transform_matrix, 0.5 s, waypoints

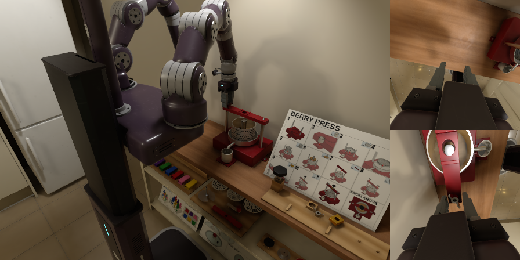R 499 6 1027, 1 0 -100, -100 -8 -1, 36. L 417 210 1033, 1 0 -100, 6 -100 0, 45. Base. Camera -337 -653 1539, 58 62 -53, 71 -70 -4
right matrix: 0.084 -0.996 0.007 0.499 -0.996 -0.084 0.004 0.006 -0.003 -0.007 -1.000 1.027; gripper: 0.036
left matrix: 0.998 0.057 0.011 0.417 0.057 -0.998 0.002 0.210 0.011 -0.001 -1.000 1.033; gripper: 0.045
base: 0.000 0.000 0.000

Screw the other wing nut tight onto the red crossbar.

right matrix: 0.086 -0.996 0.007 0.498 -0.996 -0.086 0.004 0.003 -0.004 -0.007 -1.000 1.059
left matrix: 0.998 0.057 0.011 0.417 0.057 -0.998 0.003 0.210 0.012 -0.003 -1.000 1.033
